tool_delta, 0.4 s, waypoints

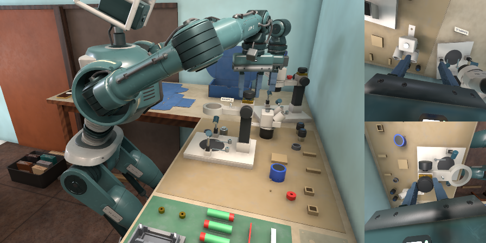R 207 248 757, 0 100 0, -100 0 7, 38. L 345 281 953, 0 100 0, 26 0 97, 71. Base. Camera 472, 0 41 91, 100 1 0

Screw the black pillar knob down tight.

R502499500500501611490 L500500500 B500500500
